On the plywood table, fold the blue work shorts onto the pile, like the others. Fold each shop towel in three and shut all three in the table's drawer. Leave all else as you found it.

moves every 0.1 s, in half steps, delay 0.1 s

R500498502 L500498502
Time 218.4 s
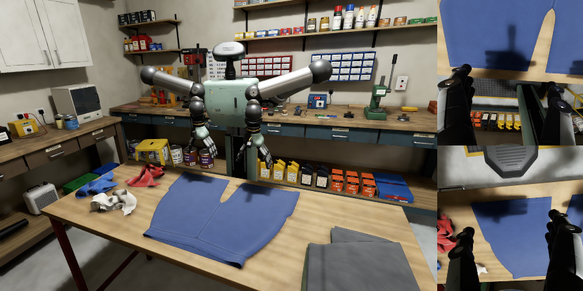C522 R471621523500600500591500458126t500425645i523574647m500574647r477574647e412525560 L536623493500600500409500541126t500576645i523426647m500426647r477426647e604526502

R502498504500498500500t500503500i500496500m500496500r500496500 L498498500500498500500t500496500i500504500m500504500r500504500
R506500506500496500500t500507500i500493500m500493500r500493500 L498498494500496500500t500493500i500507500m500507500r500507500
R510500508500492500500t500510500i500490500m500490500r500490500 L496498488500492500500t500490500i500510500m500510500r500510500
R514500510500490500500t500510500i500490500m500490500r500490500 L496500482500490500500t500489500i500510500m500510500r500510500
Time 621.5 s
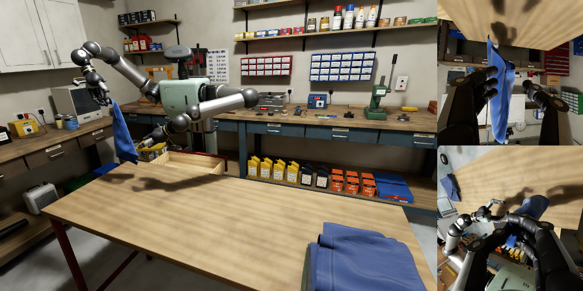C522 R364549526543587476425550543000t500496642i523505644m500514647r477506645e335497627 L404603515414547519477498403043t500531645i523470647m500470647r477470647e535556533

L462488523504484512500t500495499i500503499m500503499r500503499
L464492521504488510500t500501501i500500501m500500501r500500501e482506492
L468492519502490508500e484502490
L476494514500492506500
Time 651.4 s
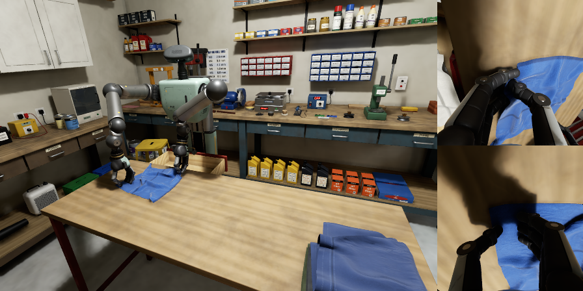C522 R365655516500600500559500581025t500478645i523521646m500520646r477521646e349545581 L439653536485594469461466414000t500504645i523507643m500488650r477505643e497542524

R476500484500488500500
R474500484498488500500t500499501
R474500486498488500500i500500501
R474500486500488500500
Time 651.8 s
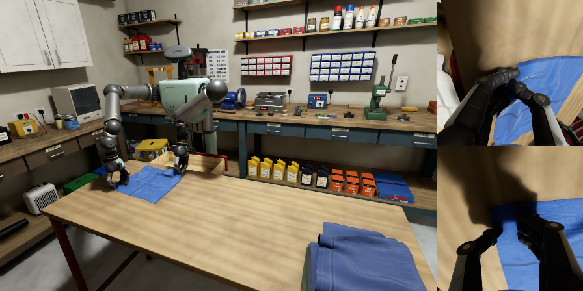C522 R360655513500600500551500586025t500478645i523520646m500520646r477521646e350546580 L439653536485594469461465414000t500504645i523507643m500488650r477505643e497542524

R478502488500488500500
R480502488500490500500
R484502492500492500500t500499500
R490502496498494500500
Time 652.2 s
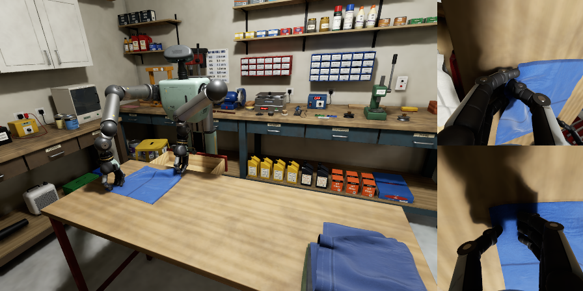C522 R355655509500600500544500590025t500477645i523521647m500520646r477521646e352548579 L439653536485594469461465414000t500504645i523507643m500488650r477505643e497542524

R494502500
hold
hold
hold
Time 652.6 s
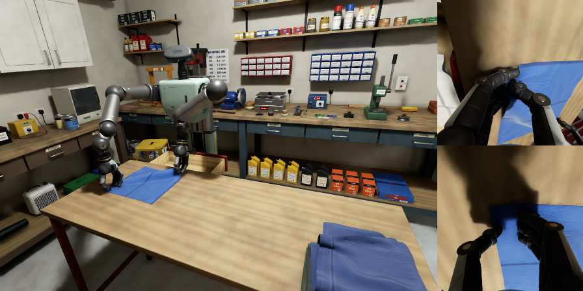C522 R354654508500600500542500591026t500477645i523521647m500520646r477521646e353548579 L439653536485594469461465414000t500504645i523507643m500488650r477505643e497542524

Ri500500499 L504502512t500489494i500498501m500516494r500499500
L508504520502500498500t500493496i500495502m500513495r500496501e504518496
L508504518504500496500t500502500i500488504m500506497r500489503e508516496
L504500512504500498500i500490503m500507497r500491503e504504500
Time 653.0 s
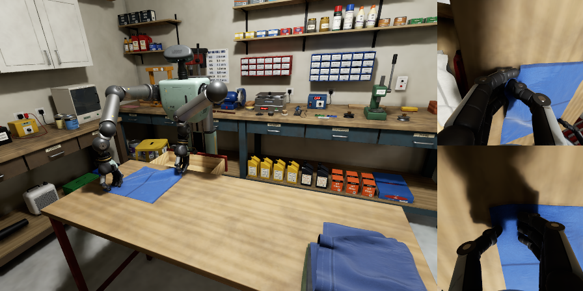C522 R354655508500600500542500591025t500477645i523521646m500520646r477521646e353548579 L440654539486594470461467414000t500505645i523504644m500488650r477504644e497544524

L502496508506500498500t500505500i500490502m500504496r500488502
L502496508506500496500t500503500i500496500m500507496r500493501
L502496508506500496500t500506500i500495500m500503496r500494500
Ri500499501 L502496508506500498500t500504500i500497500m500502498r500499500
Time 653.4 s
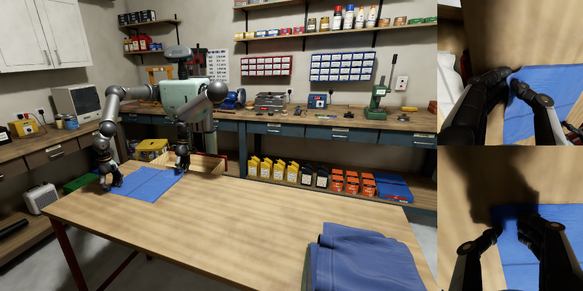C522 R354655508500600499542501591025t500477645i523521646m500521646r477521646e352548579 L441654540488596474460471413001t500510645i523494646m500491647r477492646e498543524

L502496506506500498500t500507500i500494501m500497499r500496501
L502498508506500496500t500503500i500497501r500498501
L502498508506500496500t500504500i500494500m500493501r500495500
L502496508506500496500t500501500i500497500m500496502r500498500
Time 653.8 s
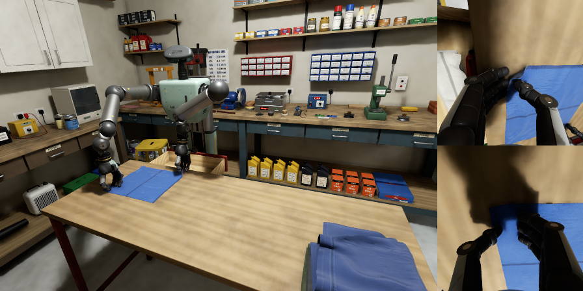C522 R354655508500600500542500591025t500477645i523521647m500521646r477521646e352548579 L441653542490597478460476412008t500515645i523489647m500490645r477489647e499543524

L502496506506500498500t500503500i500495500m500494501r500495500
L502496506506500498500t500506500i500493500m500492501r500493500
L502496506504500498500t500509500i500490500m500490500r500490500
Rt500501500 Lt500511500i500489500m500489500r500488500
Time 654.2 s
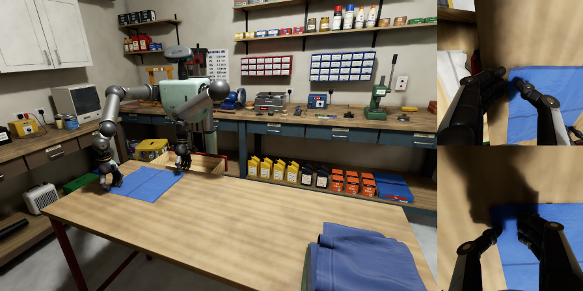C522 R354655508500600500542500591026t500477645i523521647m500521646r477521646e353548579 L442653543492598483459481411020t500519645i523482647m500482647r477483647e500543524

Rt500501500 Lt500512500i500488500m500489500r500488500
Rt500501500 Lt500511500i500490500m500490500r500490500
Rt500499500
Rt500499500
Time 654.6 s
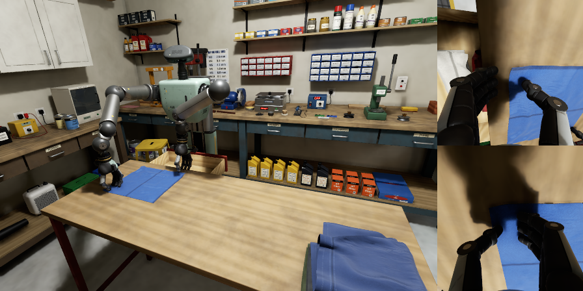C522 R354655508500600500542500591025t500478645i523521647m500521646r477521646e353548579 L442653543492598483459481411044t500531645i523470647m500470647r477470647e500542525

R500500502i500501500m500501500 Lt500501500i500499500m500499500r500499500
R500496502 L498488500t500501500i500499500m500499500r500499500
R500492502 L498476498
R500484504500500500500i500501500e502506498 L498460496502500500500
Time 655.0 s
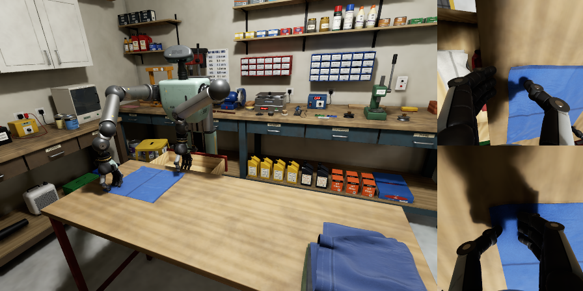C522 R354654508500600500542500591026t500477645i523521647m500521646r477521646e353548579 L442651542492598483459481411049t500534645i523468647m500467647r477468647e500542525

R500480504t500498500i500502500m500502500r500502500e498504500 L496452494
R500480506t500495500i500505500m500505500r500506500e498502500 L492456486504500498500
R500480506t500491500i500508500m500509500r500509500e500500500 L486468476506500496500
R502482510t500490500i500510500m500510500r500510500e496498502 L477478460506500496500
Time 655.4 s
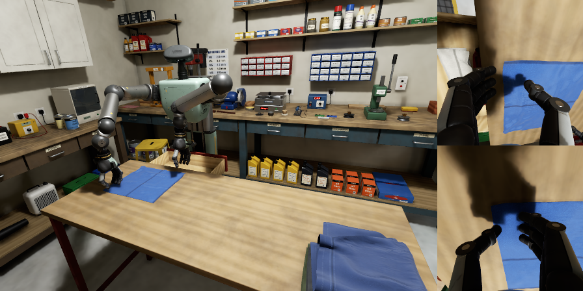C522 R354651509500600500542500591032t500474645i523524647m500524646r477524646e351547579 L440643540493599485459484410050t500534645i523467647m500467647r477467647e503536526

R504486514e488498506 L471484448506500496500
R506488518e488496506 L467486439508500498500
R506490520e484500508 L465490435508500498500
R506492522e484502508 L467494435506500496500
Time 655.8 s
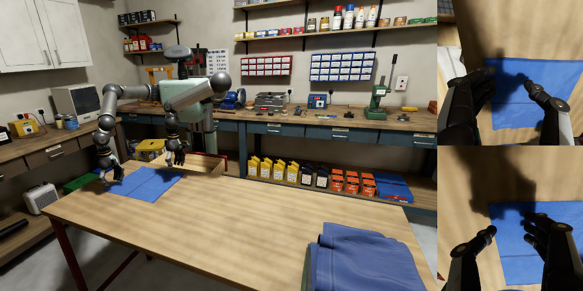C522 R355648511500600500542500591048t500466645i523533647m500533646r477533646e348546581 L434640528496600491459490409050t500534645i523467647m500467647r477467647e502534527

R504494522e484502508 L469498438506500496500
R504496524 L469502438504500498500
R506498528 L469506438504500498500
R508500530 L469512440504500498500
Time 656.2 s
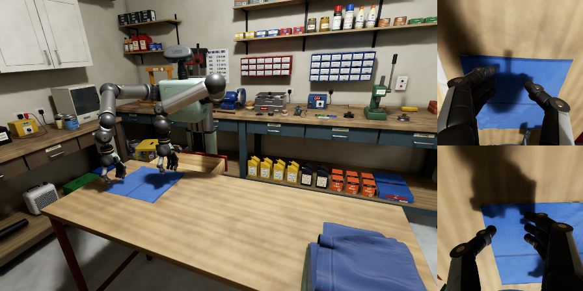C522 R356647516500600500542500591049t500466645i523533647m500533646r477533646e344545584 L428640513498600496459495409050t500534645i523467647m500467647r477467647e496535526

R506500530 L469514440504500498500
R506500528 L473520446504500498500
R506500524 L477522454
R508508520 L486528470502500500500
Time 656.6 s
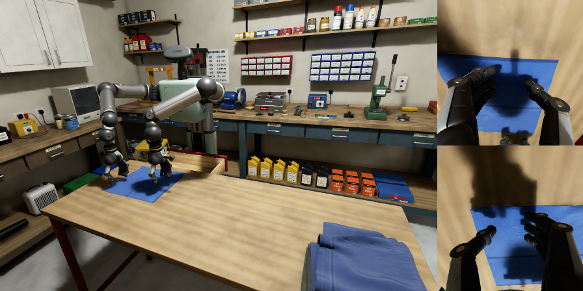C522 R357648521500600500542500591049t500466645i523533647m500533646r477533646e339543587 L422644500500600499459500409050t500534645i523467647m500467647r477467647e486539525

R506514514 L490532480
R504516510 L494532490
R502512506 L498524494
R502506504 L500512498
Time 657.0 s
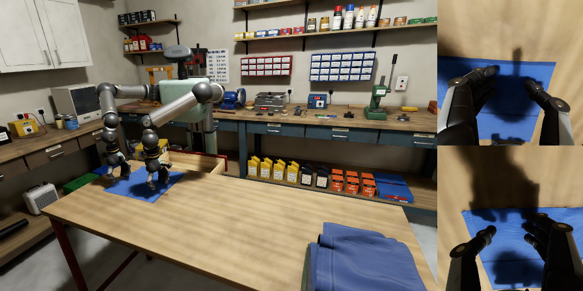C522 R358651524500600500542500591049t500466645i523533647m500533646r477533646e337544588 L420651496500600500459501409050t500534645i523467647m500467647r477467647e480544525

hold
hold
hold
R502506502 L504506506e496504500
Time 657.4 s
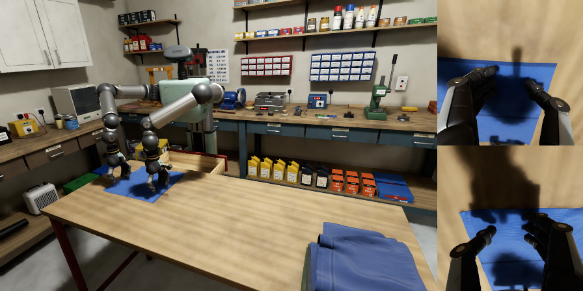C522 R358651524500600500542500591049t500466645i523533647m500533646r477533646e337545588 L420652496500600500459500409050t500534645i523467647m500467647r477467647e480545525

R504514502 L506516508e496504500
R506518502 L506520510e500512498
R506514502 L506516510e500514498
R504508504 L506510508e502510498
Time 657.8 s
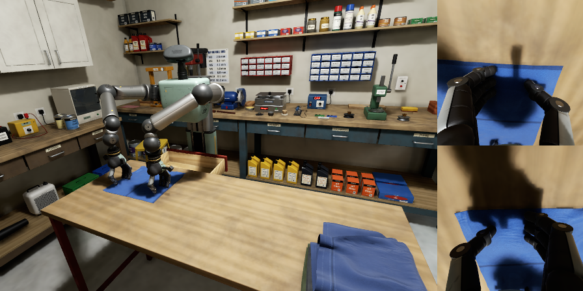C522 R359654524500600500542500591049t500466645i523533647m500533646r477533646e338547587 L421655497500600500459500409050t500534645i523467647m500467647r477467647e480546525

Le496504500
hold
R500500502 L500500502
Li500499500
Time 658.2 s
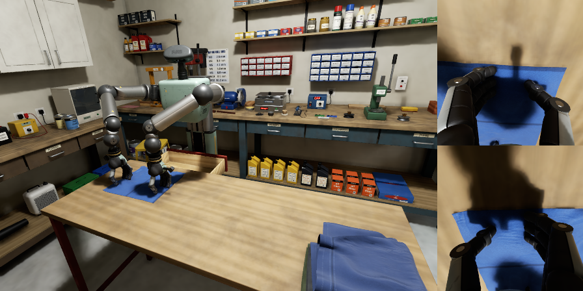C522 R360655524500600500542500591049t500466645i523532646m500533646r477533646e338547587 L421656497500600500459500409050t500534645i523468647m500467647r477467647e480547524

R500502502500498500500 L500502502
L500502502502500500500
R500504502502500500500 L500504502i500499500
L500504502502500500500t500501499
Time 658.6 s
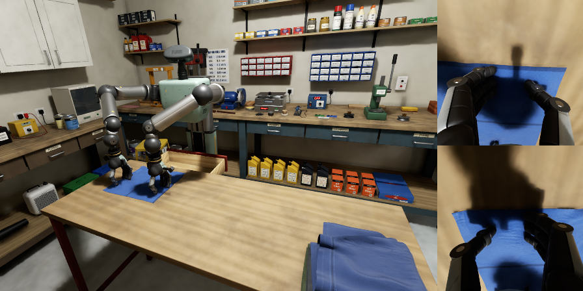C522 R360655524500600501541499591049t500466645i523533646m500533646r477533646e339547586 L421656497500600501459501409049t500534645i523467646m500467647r477467647e480547524

Ri500501501
R500504502500500498500t500501500i500499500m500499500r500499500 Lt500499500i500501500m500502500r500502500
Rt500503499 L500504502t500497500
Rt500509498i500496499m500496499r500496499 Lt500491499i500504500m500505499r500505499
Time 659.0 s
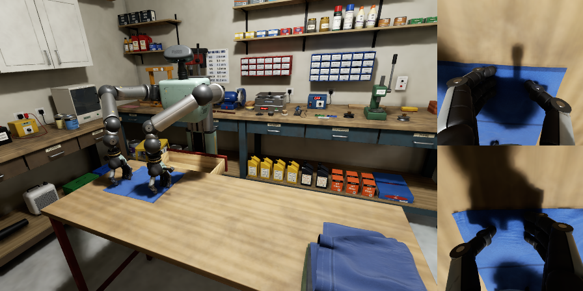C522 R359655524500600501541499591049t500466645i523533646m500533646r477533646e339548586 L421656497500600501459501409049t500534644i523467646m500467647r477468647e480547524

Rt500515497i500492499m500493499r500493499 L500506502502500500500t500485497i500507499m500508498r500508498
Rt500515497i500492499m500492499r500492499 Lt500485497i500508499m500508499r500508499
Rt500512497i500492499m500492499r500493499 L502504502t500488497i500508499m500507499r500507499
R500502502500500500500t500508499i500493500m500494500r500494500 L502502502t500493499i500507500m500505500r500505500
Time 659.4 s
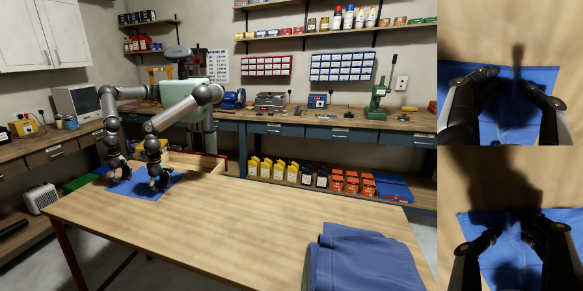C522 R359655524501600502541498591029t500479642i523527645m500526645r477526645e339548586 L421656497500600502459502409029t500521642i523473645m500475645r477476645e479548524

R500502502t500503500 Lt500498501
Rt500491504i500503502m500502502r500502502 Lt500501502i500503501
R500504502i500503502 L500504500t500503502i500500501m500500501r500500501
Rt500493503i500501502m500501502r500501502 Lt500505502m500499501r500499501
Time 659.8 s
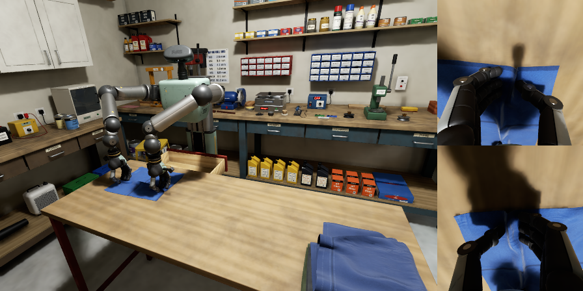C522 R359655524501600502541498591024t500480643i523523646m500523646r477523646e339548586 L421656498501600502459502409022t500518643i523478645m500479645r477479645e479548524

Rt500495502r500500501 Lt500506502i500499501r500498501
R500506502t500498501r500499500 Lt500504502r500500501
R500506502t500501501i500499500m500499500r500498500 Li500498501m500499501r500499501
R500504502t500506499i500496499m500496499r500495499 Lt500497500i500501500m500501500r500502499
Rt500511496i500493498m500493498r500493498 L500504502t500491497i500505499m500505499r500506498
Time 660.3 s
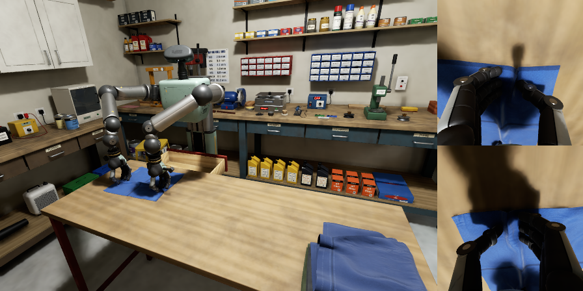C522 R359655524501600502541498591027t500478644i523523647m500523647r477522647e339548586 L421656497500600502459502409024t500520644i523477646m500478646r477479647e479548524

Rt500513496i500492498m500492498r500492498 Lt500488496i500507499m500507498r500507498
Rt500511496m500493498r500493498 Lr500506499
R502502502t500508498i500495499m500495499r500495499 Lt500493498i500505499m500505499r500505499
Ri500496499m500495499r500496499 Lt500495499i500504500m500504500r500504500
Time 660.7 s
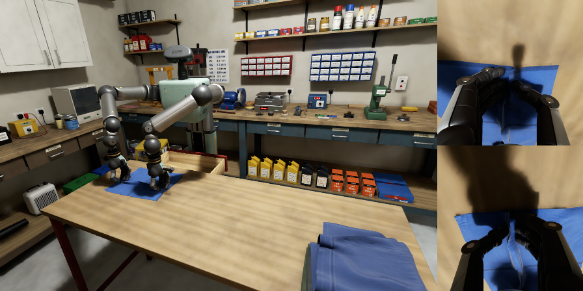C522 R359655524501600502541498591006t500491641i523515645m500515645r477514645e339548586 L421656498501600502459502409008t500510640i523483645m500484644r477485645e479548524

R500502502i500497500m500497500r500497500 L500502500i500504500m500504500r500504500
R500502502t500499502i500499501m500499501r500499501 L500502500t500498500
R500504502t500497502i500501501m500500501r500501501 L500504500t500501502i500501501m500501501r500501501
Rt500496502i500501501m500501501r500501501 Lt500503503i500499501m500500501r500499501
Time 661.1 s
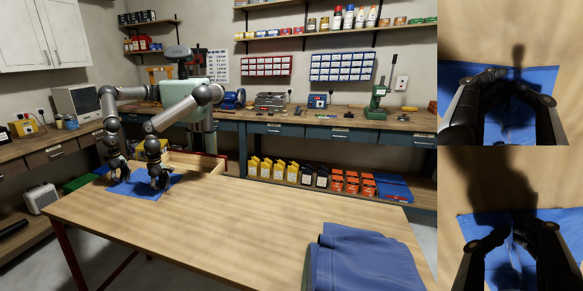C522 R359655524501600502541498591002t500492641i523512644m500512645r477512645e339548586 L421656498501600502459502409001t500506640i523487644m500488644r477489645e479548524

Rt500496502i500502501m500501501 Lt500504503i500499502m500499501
Rt500496502m500502501r500502501 Lt500504502m500499501
Rt500496502i500502502 Lt500504502
Rt500496502m500502501r500502501 Lt500505502i500498501m500499501r500498501
Ri500503502m500502502r500502502 Lt500504503i500498502
R500504502t500500502i500499501m500498501r500498501 Lt500501502i500502501m500502501r500502501
Ri500498501m500498501 L502504502500500500500t500500502
Rt500502502m500497501r500496501 Lt500500502i500503501m500503501r500503501
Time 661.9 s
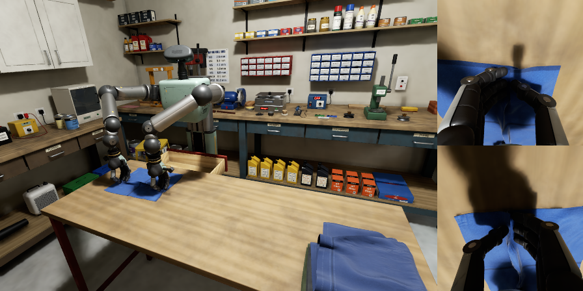C522 R359655524501600501541498591006t500489643i523512646m500512646r477512646e339548586 L421656497501600502459502409004t500509643i523487646m500487646r477488646e479548524

Rt500502501i500497500m500496500r500496500 Lt500499502i500503501m500504501r500504501
Rt500503501i500496501m500496500r500495500 Lt500498501i500504500m500504500r500505500
R502506504t500504501m500495500r500495500 L500506500t500497501i500505500m500505500r500506500
R502504504t500499500i500496500m500494500r500495500 L500504500t500496500i500505500m500506499r500506499
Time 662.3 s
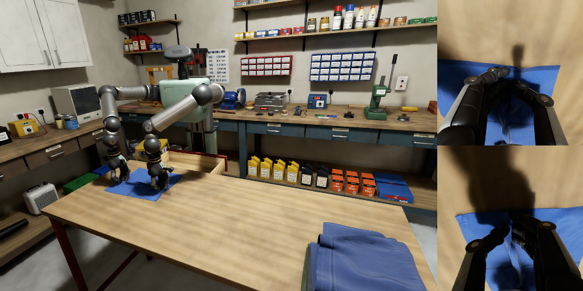C522 R359655523501600501541499591002t500491645i523509646m500511647r477508647e339548586 L421656498501600502459502409000t500508644i523490647m500490647r477492647e479547524

Ri500494500r500495500 Li500505500r500506499
Rm500498499r500494500 L502506502t500496500i500505500m500501499
R500504502i500494500 Lt500496500i500505500r500503500
Rt500504499i500498499m500496499r500498499 L502504504t500499500i500501500m500503499r500501500
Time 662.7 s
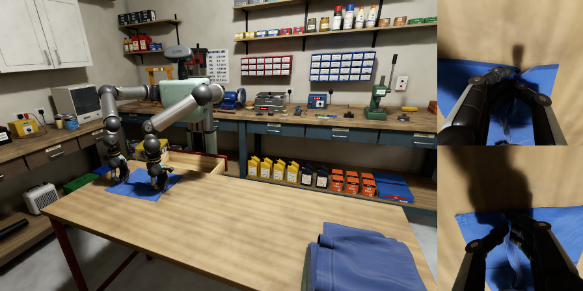C522 R360655524501600502541498591002t500489645i523505647m500508647r477503647e339548586 L421656497500600502459502409000t500506645i523495647m500492647r477498647e479547524

Rt500510497i500497498m500493498r500497498 Lt500494497i500503498m500508498r500503499
Rt500515493i500495496m500490496r500494496 Lt500489494i500506497m500511497r500506497
Rt500516493i500494497m500489496 Lt500486492i500508496m500512495r500508496
hold
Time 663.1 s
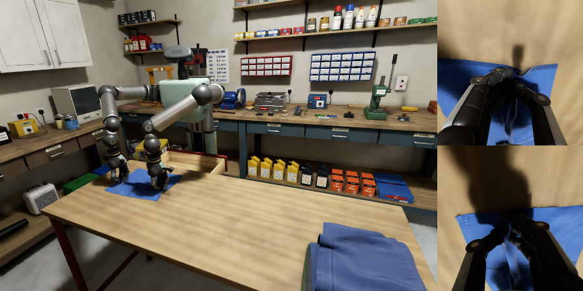C522 R359655524501600502541498591001t500490645i523501645m500509647r477500646e339548586 L421656497500600502459502409000t500504644i523498646m500492647r477500646e479547524

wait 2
L502506502m500512496
hold
L502504502
hold
R500506502
hold
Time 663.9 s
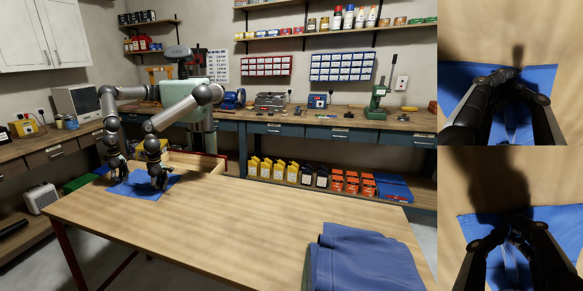C522 R359655523501600501541498591001t500491645i523499644m500509647r477499645e339548586 L421656497500600502459502409000t500503644i523504643m500491648r477506643e479547524

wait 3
R502498504 L502496502
R504490504 L500488504498500500500
R504478502498500500500 L500472504
R504464502496502502500 L500458504496500500500
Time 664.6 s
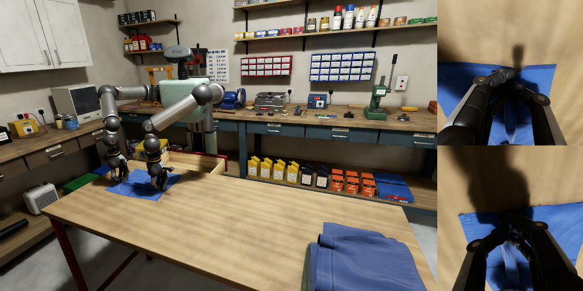C522 R360654524501600502541498591000t500492645i523498644m500510648r477498645e339547586 L421655497501600502459502409000t500502643i523504643m500490648r477506643e480547525

R506454506m500487495r500497499 L500450506
R506448510 L500446510i500499500
R508446514i500499500 L504444514
R508446516 L506446516t500502501i500493503m500507497r500491503
